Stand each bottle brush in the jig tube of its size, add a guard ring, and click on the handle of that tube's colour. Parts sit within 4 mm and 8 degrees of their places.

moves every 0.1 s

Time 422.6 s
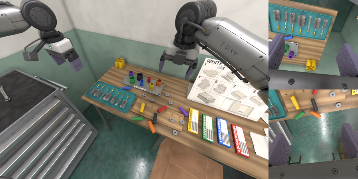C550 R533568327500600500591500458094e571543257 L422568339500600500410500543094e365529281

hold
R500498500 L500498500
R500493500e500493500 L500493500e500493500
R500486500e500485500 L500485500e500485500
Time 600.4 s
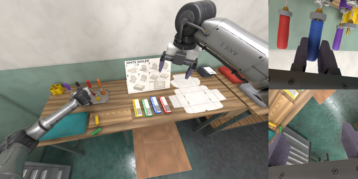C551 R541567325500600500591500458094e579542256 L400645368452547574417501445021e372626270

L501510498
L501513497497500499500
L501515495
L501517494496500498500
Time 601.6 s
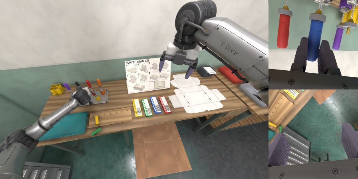C551 R541567325500600500591500458094e579542256 L400644368452547574417501445021e371626270

hold
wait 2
L500501500
L500503500
L500504500
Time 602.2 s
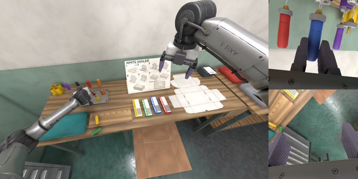C551 R541567325500600500591500458094e579542256 L400645368452547574417501445021e372626270

L500502500500500500511
L500501500
hold
hold
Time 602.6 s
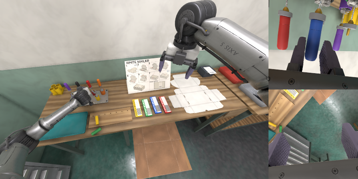C551 R541567325500600500591500458094e579542256 L400645368452547574417501445032e372626270

L500500499500500500506
L502498496
L505496492
L510495485498500500500
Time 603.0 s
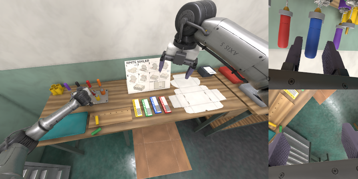C551 R541567325500600500591500458094e579542256 L401645367452547574417501445038e371626270

L515497476495500498500e496498497
L520508468487502495500e496499496
L524520463479503491500e499503495
L527530457472505487500
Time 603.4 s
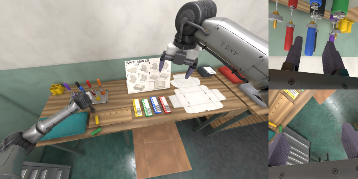C551 R541567325500600500591500458094e579542256 L410648354458564565415497447038e370626268

L530535453468506485500
L532536450466507484500
L532535450467508483500
L529532454470508483500
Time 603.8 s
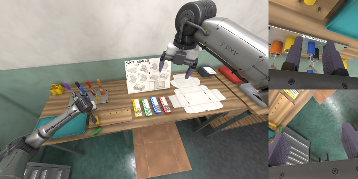C551 R541567325500600500591500458094e579542256 L421661335478592534410494457038e373632264

L525527459474507485500
L518518473483505489500
L509509486491502494500
L503504494496501498500
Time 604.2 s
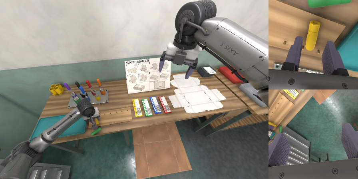C551 R541567325500600500591500458094e579542256 L431671320499600503406500466038e375637260

hold
hold
hold
L499501505
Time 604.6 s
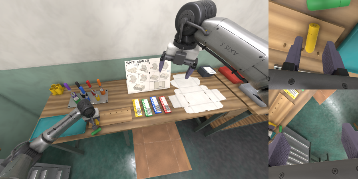C551 R541567325500600500591500458094e579542256 L431671319499600502406500467038e375637260

L497504511
L495511516
L494518518
L496523512
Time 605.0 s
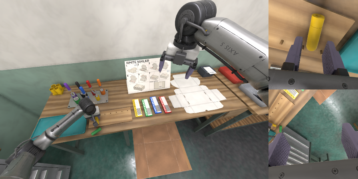C551 R541567325500600500591500458094e579542256 L429676326499600502406500467038e377638262

L499523504
L500517500
L500509500500500500468
L499504501
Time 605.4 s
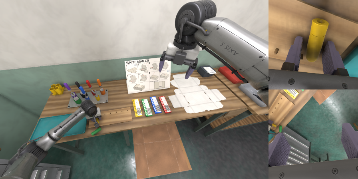C551 R541567326500600500591500458094e579542256 L429684327499600502406500467038e379640261

hold
hold
hold
hold
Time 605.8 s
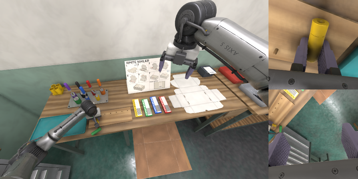C551 R541567325500600500591500458094e579542256 L428684327499600502406500467021e379640261

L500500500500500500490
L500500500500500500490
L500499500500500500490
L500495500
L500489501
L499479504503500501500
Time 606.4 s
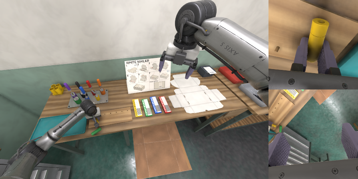C551 R541567325500600500591500458094e579542256 L429682327499600502406500467021e379639262

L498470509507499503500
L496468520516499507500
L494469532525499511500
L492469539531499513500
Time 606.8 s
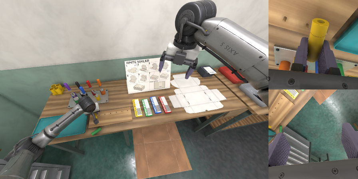C551 R541567325500600500591500458094e579542256 L427668335489596525406498465021e376635265

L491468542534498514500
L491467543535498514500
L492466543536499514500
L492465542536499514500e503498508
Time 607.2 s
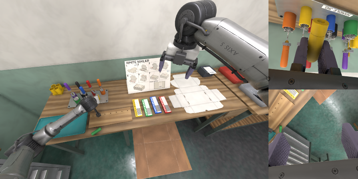C551 R541567325500600500591500458094e579542256 L423654354470566568408498462021e376633268

L492465540536499514490e506500508
L493465539535499514490e509502508
L494469535533499513490
L496481526525500510500
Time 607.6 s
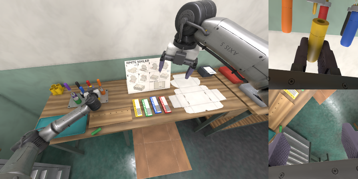C551 R541567326500600500591500458094e579542256 L420638371459516590409500459021e380634272

L498494516516501507500
L498502508
L499505502502500501500
hold
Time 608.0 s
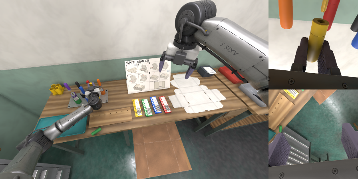C551 R541567326500600500591500458094e579542256 L419637376460500591409500460021e383635273

hold
hold
L500502501500500499500
L501505500499500499500
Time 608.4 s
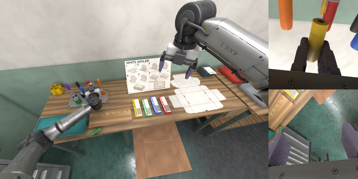C551 R541567325500600500591500458094e579542256 L419638376460501591409500460021e383635273

L501507500
L500508500
L500508500
L500509500
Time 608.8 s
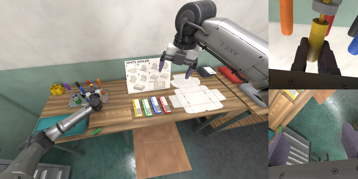C551 R541567325500600500591500458094e579542256 L419641376460501591409500460021e384637272

L500510499
L500511498499500499500
L500511498498500499500
L500513497
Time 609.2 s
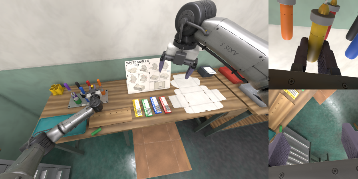C551 R541567326500600500591500458094e579542256 L419644376460501591409501460021e385638271

L501516495497500500500
L501517494496500499500e499501499
L501517495
L501516495
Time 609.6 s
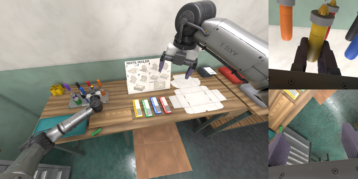C551 R541567326500600500591500458094e579542256 L419644375460502591409501460021e384638271

L502512496498500500500
L502506498499500500500
L501501499499500500500
L500497500500500500500
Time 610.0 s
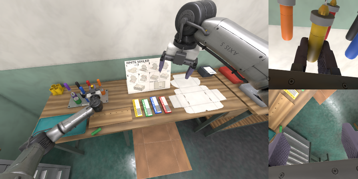C551 R541567325500600500591500458094e579542256 L419644375460502591409500460021e384637272

L500496500
L500496501
hold
L500499500
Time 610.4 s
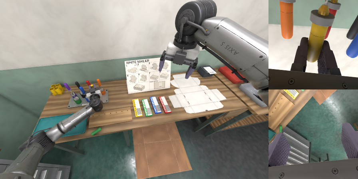C551 R541567325500600500591500458094e579542256 L419643376459502591409500459021e384637272

hold
hold
L500502500
L500503500
L500503500
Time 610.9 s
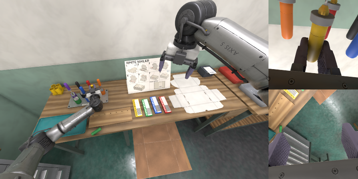C551 R541567325500600500591500458094e579542256 L419643376459502591409500459021e384637272

L500502500500500500511
L500502500
L500501500
hold
